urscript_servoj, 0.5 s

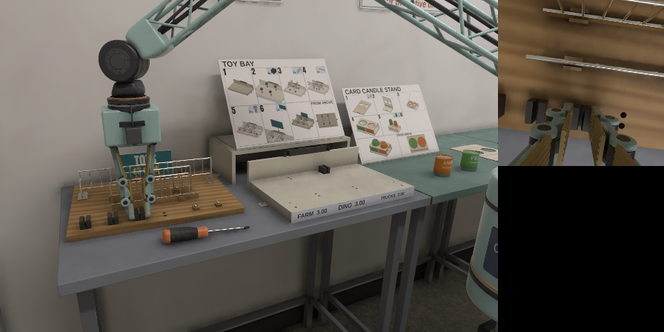R joints 27 56 69 0 54 67, 898 -444 46, 0 0 -100, -100 7 0, 23. Torso joints 126. Base. Camera 1006 392 411, -41 -86 -31, -90 43 0
servoj([0.4740, 0.9784, 1.2101, 0.0046, 0.9494, 1.1632])
rq_move(222)
set_torso([0.126])
set_base([0.000, 0.000, 0.0000])

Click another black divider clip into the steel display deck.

servoj([0.4775, 0.9376, 1.2413, 0.0047, 0.9586, 1.1597])
rq_move(255)
set_base([0.000, 0.000, -0.0002])
